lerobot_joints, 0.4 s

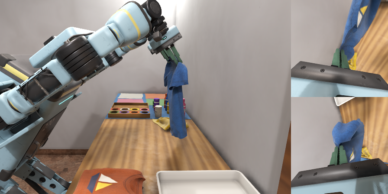R joints 157 19 -84 61 -89 88 -42, 664 -123 428, 58 14 -81, -82 10 -57, 3. L joints 156 20 -83 61 91 -88 -44, 670 137 425, 58 -14 -81, -82 -10 -57, 2. Torso joints 304. Base. Camera 513 -883 455, 4 98 -22, 100 -3 2
{"right_j1.pos": 156.7, "right_j2.pos": 19.2, "right_j3.pos": -84.0, "right_j4.pos": 61.0, "right_j5.pos": -88.5, "right_j6.pos": 88.0, "right_j7.pos": -42.4, "right_grip.pos": 3, "left_j1.pos": 155.9, "left_j2.pos": 20.4, "left_j3.pos": -83.4, "left_j4.pos": 60.7, "left_j5.pos": 90.8, "left_j6.pos": -88.0, "left_j7.pos": -44.0, "left_grip.pos": 2, "t1.pos": 304.3, "forward.pos": 0.0, "left.pos": 0.0, "turn_left.pos": 0.0}

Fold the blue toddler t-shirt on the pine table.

{"right_j1.pos": 156.6, "right_j2.pos": 19.2, "right_j3.pos": -84.1, "right_j4.pos": 60.6, "right_j5.pos": -88.7, "right_j6.pos": 87.9, "right_j7.pos": -42.8, "right_grip.pos": 0, "left_j1.pos": 155.8, "left_j2.pos": 20.4, "left_j3.pos": -83.4, "left_j4.pos": 60.1, "left_j5.pos": 90.6, "left_j6.pos": -87.9, "left_j7.pos": -44.4, "left_grip.pos": 0, "t1.pos": 304.3, "forward.pos": 0.0, "left.pos": -0.1, "turn_left.pos": 0.0}
